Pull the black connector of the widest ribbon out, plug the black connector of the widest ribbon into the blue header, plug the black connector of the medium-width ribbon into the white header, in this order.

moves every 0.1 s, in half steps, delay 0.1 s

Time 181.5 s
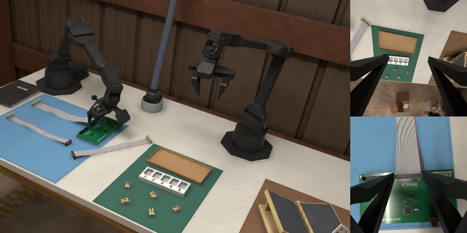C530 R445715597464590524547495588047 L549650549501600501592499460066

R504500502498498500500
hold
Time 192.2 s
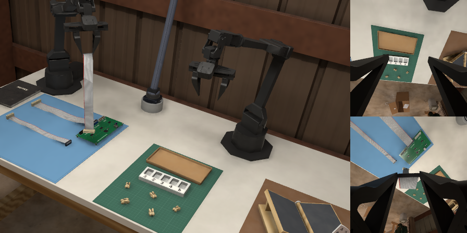C530 R439639591513599492594490533037 L549650549501600501592499460066

R472476545521540486500
R472476543521540488500
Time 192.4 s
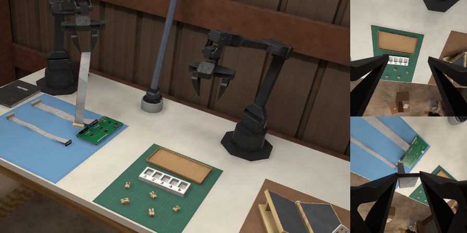C530 R438639593515599497596486524037 L549650549501600501592499460066

R472478543521540490500
R472480543521540490500
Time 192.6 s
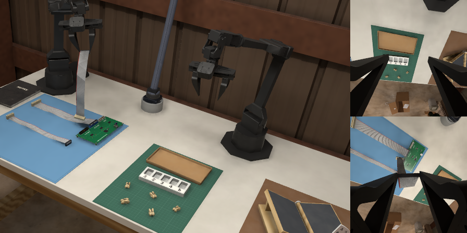C530 R436639596518598503598482509037 L549650549501600501592499460066

R472482545523540492500
R472482545523540492500
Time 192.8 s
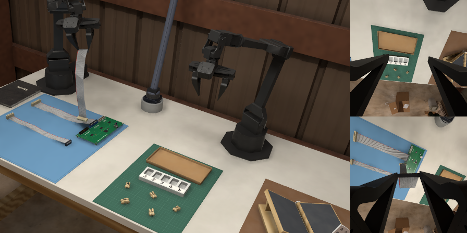C530 R434639599520598508598480496037 L549650549501600501592499460066

R472482545523540492500
R474482543522540494500
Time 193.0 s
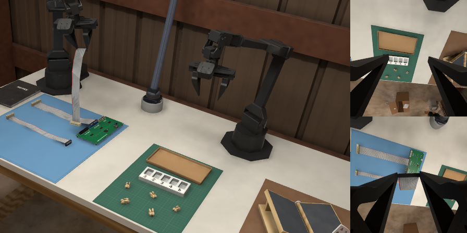C530 R432639602523596513596479484037 L549650549501600501592499460066

R474482543522540494500
R476484542522540494500
